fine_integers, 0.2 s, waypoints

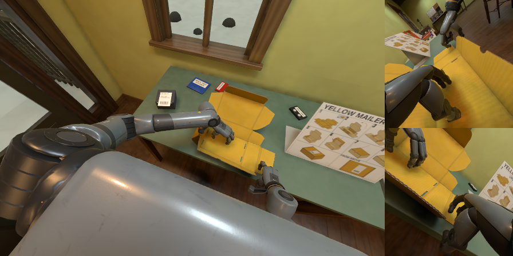R 339 -248 19, 11 -1 -99, 99 -8 11, 27, tips 17 17 108, 27 76 109, 6 44 75, -13 40 67. L 458 -15 27, 0 -2 -100, 0 100 -2, 64, tips 17 -7 124, 27 -86 125, 6 -87 125, -16 -87 121. Base. Head 21 60. Camera 112 24 695, 46 18 -87, 36 -93 0
33944,-24781,1931,22462,20735,1166,2663,1735,1662,10756,2663,7590,10908,560,4361,7470,-1310,4020,6660,45840,-1539,2744,-78,31405,-296,6354,1681,-654,12389,2714,-8616,12502,560,-8699,12456,-1621,-8735,12084,0,0,0,3682,10498

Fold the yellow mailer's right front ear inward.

33942,-24783,1925,22462,20735,1164,2675,1709,1666,10766,2636,7533,10876,560,4366,7502,-1306,4017,6589,45754,-1582,2132,-76,31407,-298,6405,1688,-619,12388,2725,-8637,12502,560,-8720,12458,-1658,-8743,12086,-3,0,-1,3677,10497
